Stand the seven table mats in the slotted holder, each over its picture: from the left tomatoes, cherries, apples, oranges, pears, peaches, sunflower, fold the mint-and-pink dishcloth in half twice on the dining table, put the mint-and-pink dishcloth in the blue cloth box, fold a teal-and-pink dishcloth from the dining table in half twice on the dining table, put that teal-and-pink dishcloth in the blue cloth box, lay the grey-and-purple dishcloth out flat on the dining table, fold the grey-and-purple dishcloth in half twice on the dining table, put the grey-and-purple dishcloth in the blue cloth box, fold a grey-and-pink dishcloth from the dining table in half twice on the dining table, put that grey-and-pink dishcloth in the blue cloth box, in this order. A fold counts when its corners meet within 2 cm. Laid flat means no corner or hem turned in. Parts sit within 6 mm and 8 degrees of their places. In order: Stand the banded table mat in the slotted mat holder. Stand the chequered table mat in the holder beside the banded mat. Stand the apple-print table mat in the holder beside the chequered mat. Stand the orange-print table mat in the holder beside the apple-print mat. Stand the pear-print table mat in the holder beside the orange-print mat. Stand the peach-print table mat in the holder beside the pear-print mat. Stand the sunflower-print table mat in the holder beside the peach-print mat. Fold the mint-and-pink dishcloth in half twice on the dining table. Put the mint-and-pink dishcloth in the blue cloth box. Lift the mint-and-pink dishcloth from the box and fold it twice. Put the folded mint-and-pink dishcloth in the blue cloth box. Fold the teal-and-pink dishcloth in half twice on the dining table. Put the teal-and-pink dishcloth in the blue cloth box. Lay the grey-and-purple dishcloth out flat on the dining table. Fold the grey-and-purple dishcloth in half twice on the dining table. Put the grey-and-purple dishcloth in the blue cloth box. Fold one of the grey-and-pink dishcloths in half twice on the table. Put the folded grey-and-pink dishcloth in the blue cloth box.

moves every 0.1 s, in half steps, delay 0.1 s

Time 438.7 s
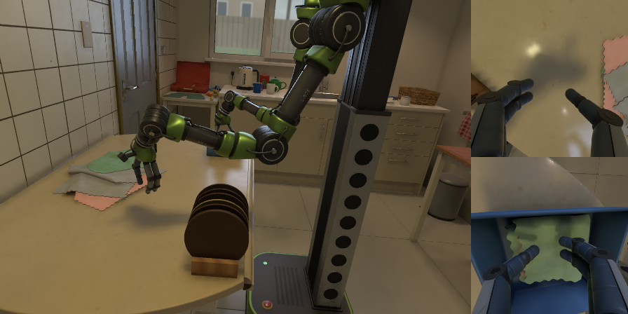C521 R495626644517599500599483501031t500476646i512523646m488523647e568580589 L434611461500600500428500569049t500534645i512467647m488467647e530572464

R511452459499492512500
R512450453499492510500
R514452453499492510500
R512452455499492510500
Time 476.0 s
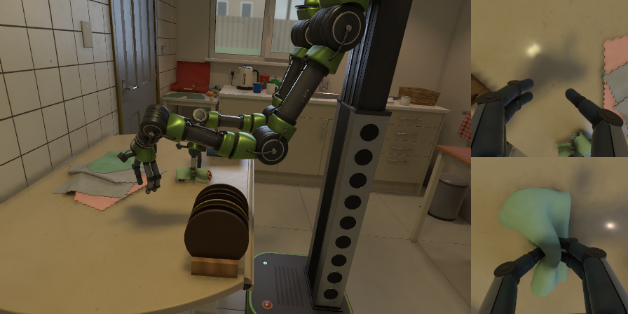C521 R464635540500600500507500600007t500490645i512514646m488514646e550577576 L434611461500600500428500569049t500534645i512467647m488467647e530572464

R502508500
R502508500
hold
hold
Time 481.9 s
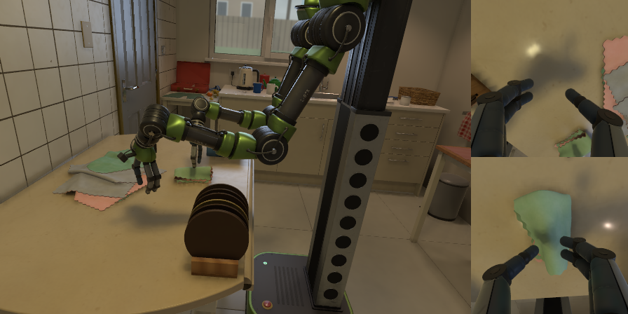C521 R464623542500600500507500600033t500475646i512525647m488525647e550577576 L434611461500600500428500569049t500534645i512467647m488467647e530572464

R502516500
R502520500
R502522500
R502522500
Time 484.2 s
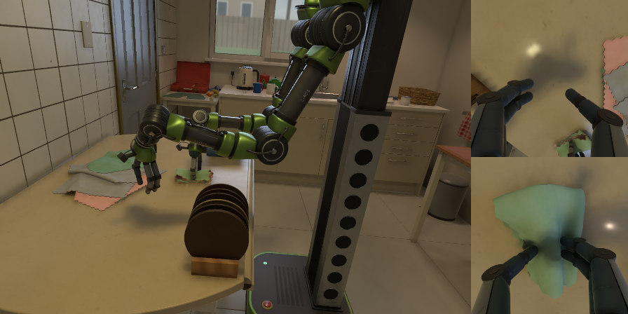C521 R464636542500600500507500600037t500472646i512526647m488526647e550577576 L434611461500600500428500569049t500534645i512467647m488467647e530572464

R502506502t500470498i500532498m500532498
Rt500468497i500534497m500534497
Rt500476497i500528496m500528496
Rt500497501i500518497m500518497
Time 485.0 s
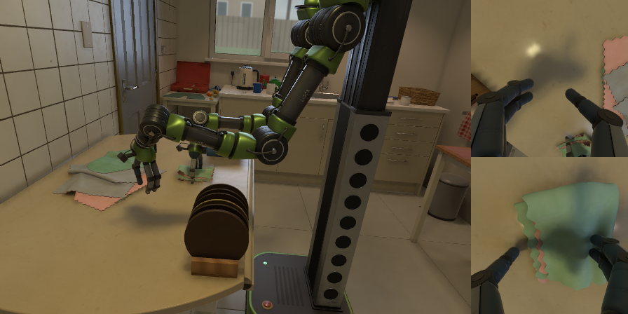C521 R464637542500600500507500600105t500445645i512567643m488567643e550577576 L434611461500600500428500569049t500534645i512467647m488467647e530572464

Ri500490503m500491503
Rt500501500i500489503m500490503
Ri500489502m500490502
Ri500490502m500490502
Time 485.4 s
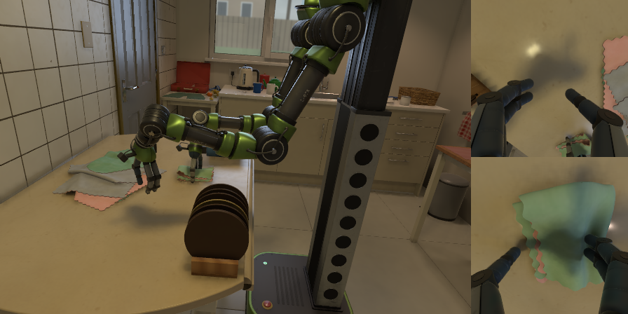C521 R464637542500600501507500600096t500445645i512559646m488559646e550577576 L434611461500600500428500569049t500534645i512467647m488467647e530572464

Ri500491501m500491501
Ri500492501m500492501
hold
hold
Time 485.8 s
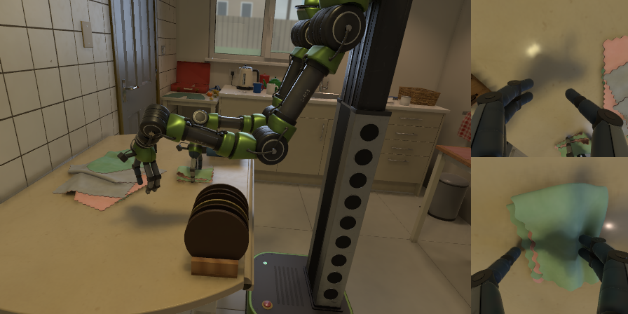C521 R464637542500600501507499600089t500446645i512551647m488552647e550577576 L434611461500600500428500569049t500534645i512467647m488467647e530572464

hold
R502498500
R502492500i500497500
R502484500i500498500
R502476498m500498500
R500470498i500501500m500501500
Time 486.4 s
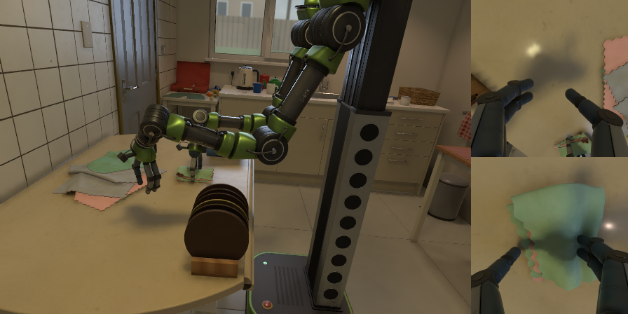C521 R464635542500600500507500600087t500446645i512550647m488550647e550577576 L434611461500600500428500569049t500534645i512467647m488467647e530572464

R497468496498500500500i500503500m500503500
R496476498
R498486498
hold
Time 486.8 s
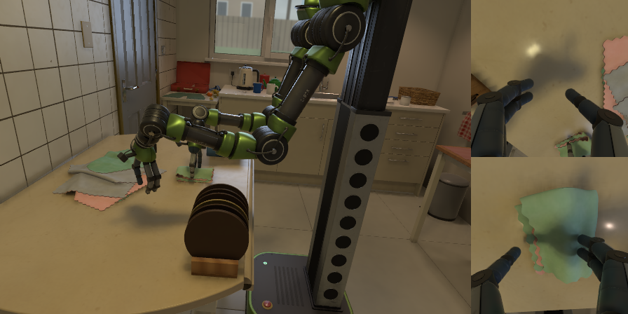C521 R463631541500600500507500600089t500446645i512552647m488552647e550577576 L434611461500600500428500569049t500534645i512467647m488467647e530572464

hold
hold
R493492493t500505501i500497500m500497500
R484488486498500500500t500513501i500489500m500489500
R476484479496500502500t500512500i500489500
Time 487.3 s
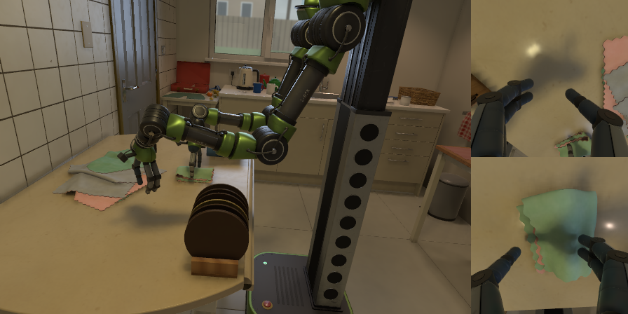C521 R462630540500600499507501600082t500450646i512549647m488549647e548576576 L434611461500600500428500569049t500534645i512467647m488467647e530572464

R475486477t500511500i500489500m500489500
R478494479496500500500t500511500i500488500m500489500
R482502484t500512500i500488500m500488500
R491514491498500500500t500503499i500498499m500497499
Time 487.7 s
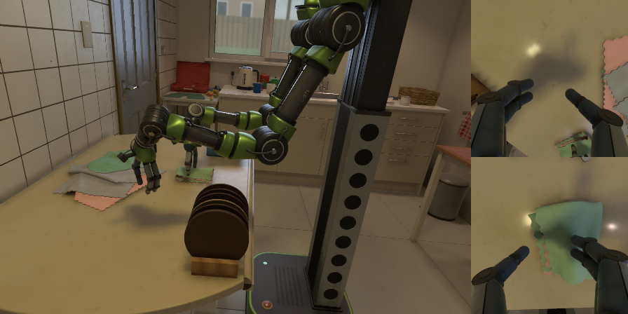C521 R458628537500600497507503600057t500463646i512537647m488537647e544575574 L434611461500600500428500569049t500534645i512467647m488467647e530572464

R497520496t500513497i500491498m500490498
R500524500t500504499i500497499m500497499
R502524502t500513497i500489498m500490498
R502522502t500497501i500499501m500500501
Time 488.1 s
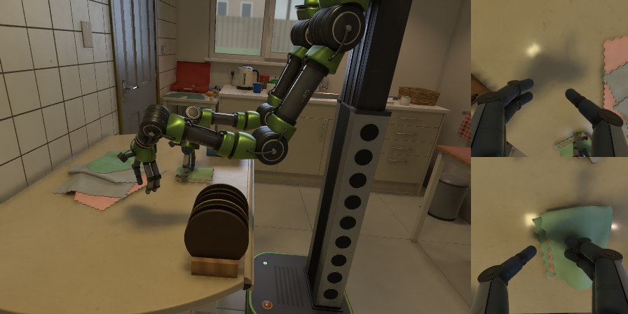C521 R457632536500600497507503600037t500474644i512528645m488528646e543574574 L434611461500600500428500569049t500534645i512467647m488467647e530572464

R502518502
R502514500
R502510500
Ri500501500
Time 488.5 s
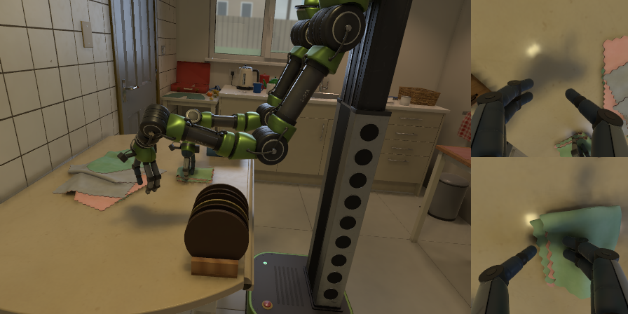C521 R457635536500600497507503600041t500470645i512528646m488529647e543574574 L434611461500600500428500569049t500534645i512467647m488467647e530572464

hold
R502502502
hold
hold
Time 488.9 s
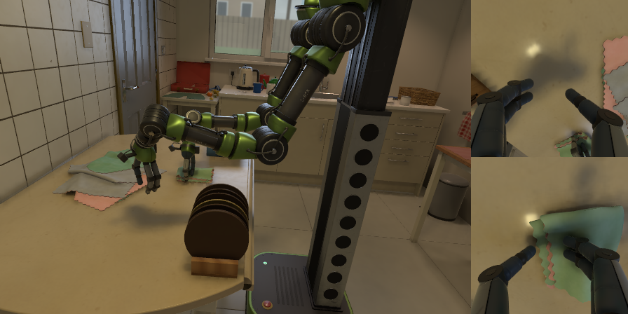C521 R457636536500600497507503600042t500470645i512529646m488529647e543574574 L434611461500600500428500569049t500534645i512467647m488467647e530572464

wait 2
R503500508502500500500t500503500i500497500m500496500
R504502515504500500500t500504500i500496500m500495500
R504502519t500504500i500496500m500495500
R502502516t500504500i500496500m500495500
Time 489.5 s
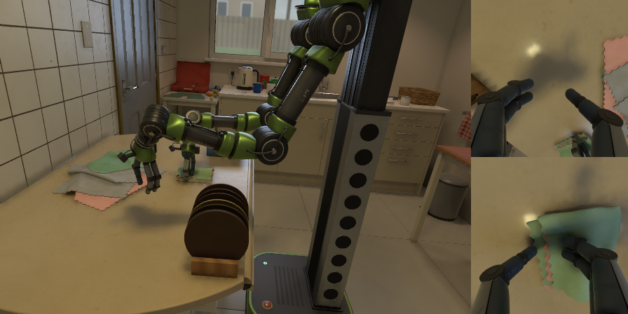C521 R457636538500600499507501600033t500474645i512524646m488523646e543575574 L434611461500600500428500569049t500534645i512467647m488467647e530572464

R502500514498500500500t500504500i500496500m500495500
R502498514494500501500t500504500i500496500m500495500
R502498514490500501500t500504501i500497501m500496501
R502498514488500501500t500504501i500497501m500496501
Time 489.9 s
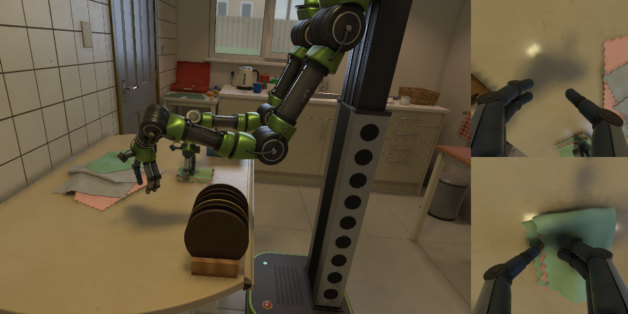C521 R457636540499600496507504600023t500478645i512518646m488517646e544575575 L434611461500600500428500569049t500534645i512467647m488467647e530572464

R503500510488500501500t500505500i500497501m500496500
R503500506488500501500t500506500i500496501m500495500
Rt500506499i500496500m500495500
R502500502t500506500i500495500
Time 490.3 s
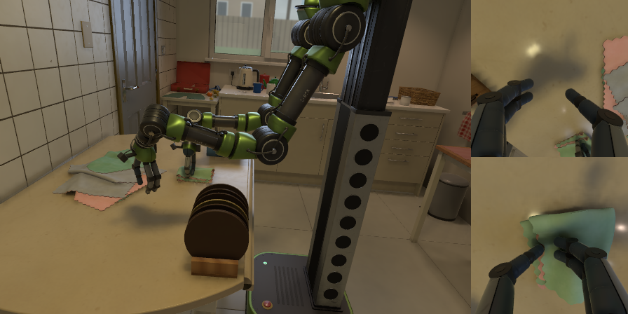C521 R457636541499599489507511599012t500484646i512513647m488512647e545575577 L434611461500600500428500569049t500534645i512467647m488467647e530572464

Rt500505500i500495500m500495500
Rt500505500i500496500m500495500
Rt500506500i500495500m500495500
Rt500506500i500495500m500494500
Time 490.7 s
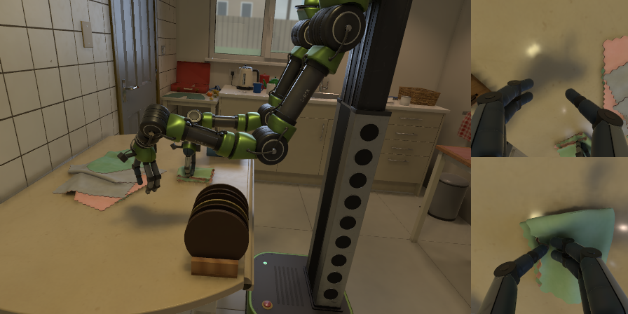C521 R457636541499599489507511599001t500489646i512508647m488507647e545575577 L434611461500600500428500569049t500534645i512467647m488467647e530572464

Rt500506500i500495500m500494500
Rt500506500i500495500m500494500
Rt500507499i500495500
Rt500507497i500496498m500493497
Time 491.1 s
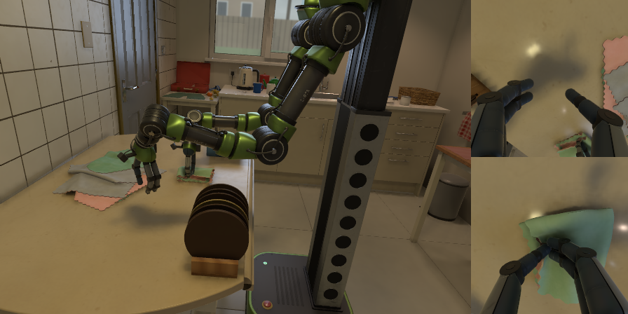C521 R457636541499599489507511599000t500494647i512504647m488505649e545575577 L434611461500600500428500569049t500534645i512467647m488467647e530572464

Rt500516492i500489495m500485493
Rt500524486i500483491m500479489
Rt500525485i500482490m500478488
Rt500523486
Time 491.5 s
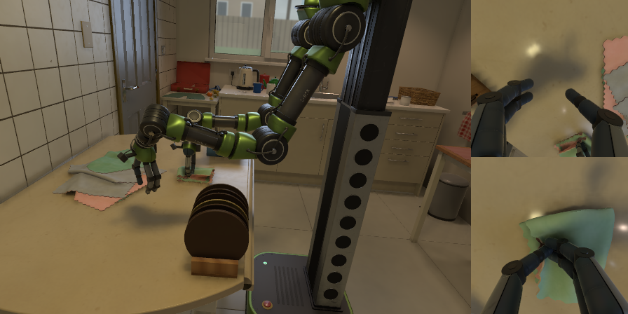C521 R457636541499599489507511599000t500498645i512501646m488503648e545575577 L434611461500600500428500569049t500534645i512467647m488467647e530572464

hold
hold
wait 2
R502496500
R502494500
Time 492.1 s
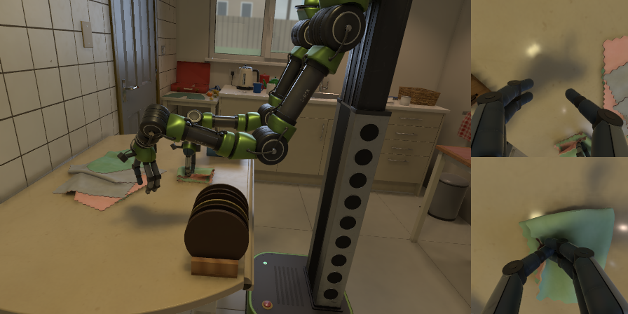C521 R457636541499599489507511599000t500499645i512501646m488502647e545575577 L434611461500600500428500569049t500534645i512467647m488467647e530572464

R502488500
R502482500
R502476500
R502472502
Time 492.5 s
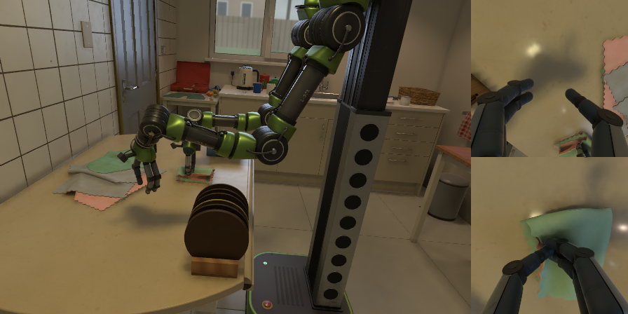C521 R457634541499599489507511599000t500499645i512501646m488502647e545575577 L434611461500600500428500569049t500534645i512467647m488467647e530572464

R503466504
R503460506502500500500
R503452508504500500500
R503448512
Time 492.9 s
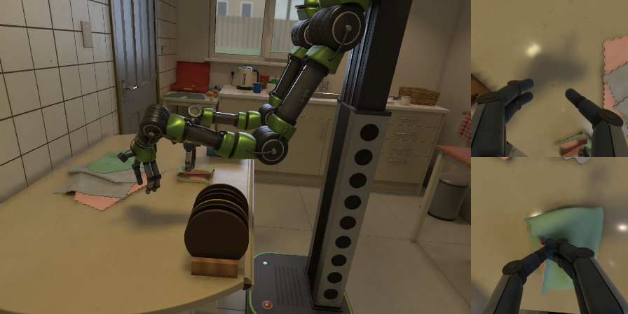C521 R458628542499599490507511599000t500499645i512501646m488502647e545576577 L434611461500600500428500569049t500534645i512467647m488467647e530572464

R504446519504500500500
R505446525
R506448533
R505450539498500500500
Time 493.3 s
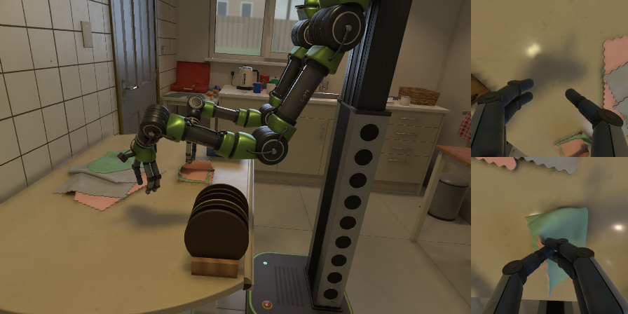C521 R458619545499600492507509599000t500499645i512501646m488502647e545576578 L434611461500600500428500569049t500534645i512467647m488467647e530572464

R507454543494500499500
R507456545494500499500
R509460543494500499500
R507466539494500499500
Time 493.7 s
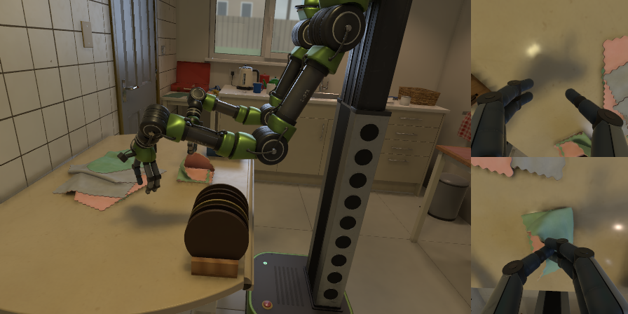C521 R459610553499599488507512599000t500499645i512501646m488502647e546576580 L434611461500600500428500569049t500534645i512467647m488467647e530572464

R507474529
R504482521
hold
hold
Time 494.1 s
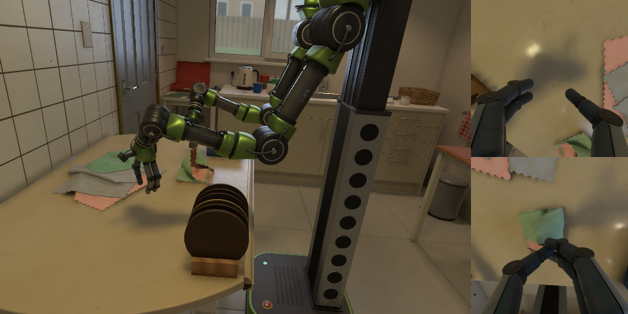C521 R460607557499599486507514599000t500499645i512501646m488502647e545576582 L434611461500600500428500569049t500534645i512467647m488467647e530572464

hold
hold
hold
hold
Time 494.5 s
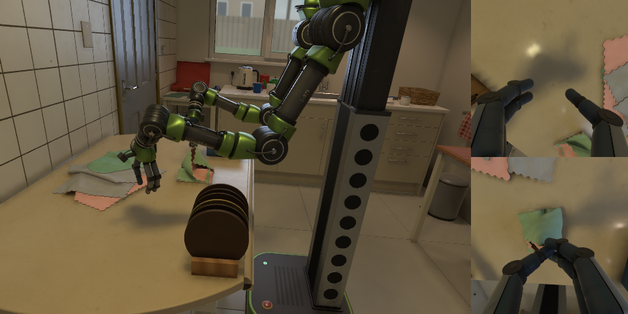C521 R460607557499599487507514599000t500499645i512501646m488502647e545576582 L434611461500600500428500569049t500534645i512467647m488467647e530572464

hold
hold
hold
hold
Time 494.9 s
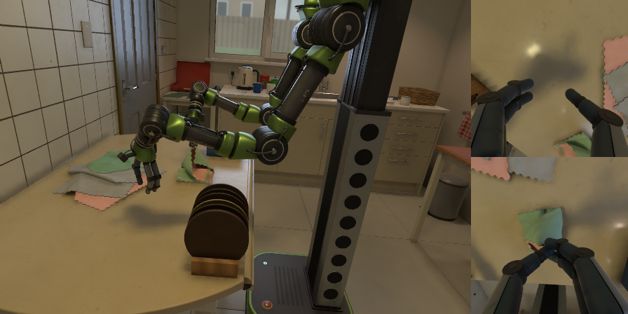C521 R460607557499599487507513599000t500499645i512501646m488502647e545576582 L434611461500600500428500569049t500534645i512467647m488467647e530572464

R502498502 L505500509498502500500
R502500504498500500500 L509500521498506500500
R503502508 L519504545496512498500
R503504512496502502500 L527506564494518497500
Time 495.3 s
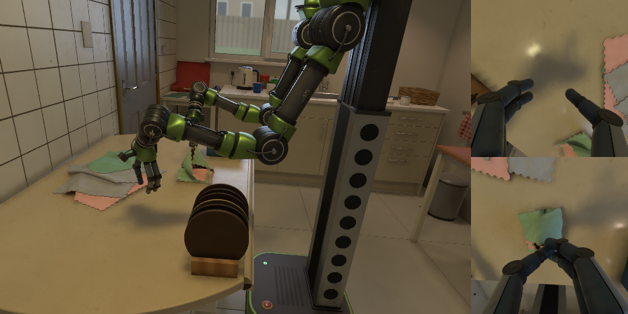C521 R460607557499599486507514599000t500499645i512501646m488502647e545576582 L434611463500600499429500571049t500534645i512467647m488467647e531573465

R504504515 L536508585493526495500
R504504517496502502500 L541510598493530495500
R504506519 L544510606491530495500
R504506519496502500500 L543512608491530495500
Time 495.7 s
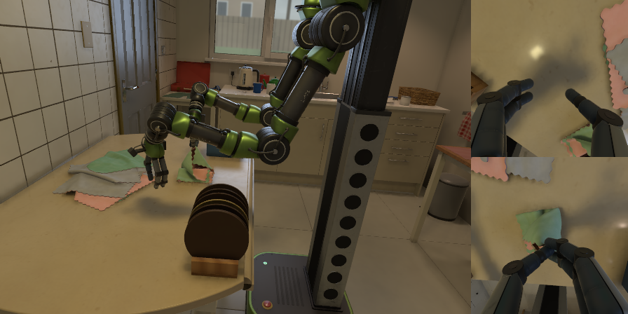C521 R460608560498599484508516598000t500499645i512501646m488502647e546576583 L440613477502600495441505580049t500534645i512467647m488467647e534574471

R502506516496502500500 L543510608491530495500
R502506516496502500500 L544510606491532493500
R502506518496502502500 L545510606491532493500
R504506517 L544512606493532493500
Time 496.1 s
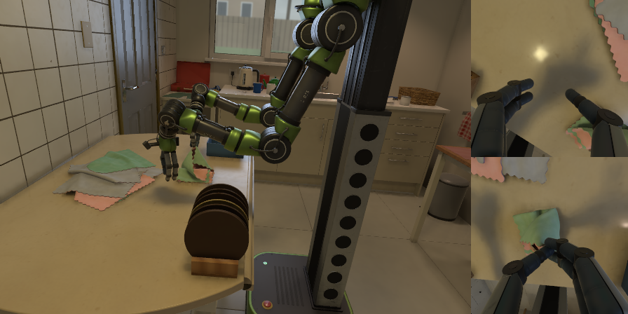C521 R460609563498598482509518598000t500499645i512501646m488502647e547576584 L447615496504599488457513589049t500534645i512467647m488467647e537575476

R504506515496502502500 L542516602493528495500
R504506515 L537522591495524495500
R503504510498502500500 L531524572496516498500
R501502506 L522526553498510498500
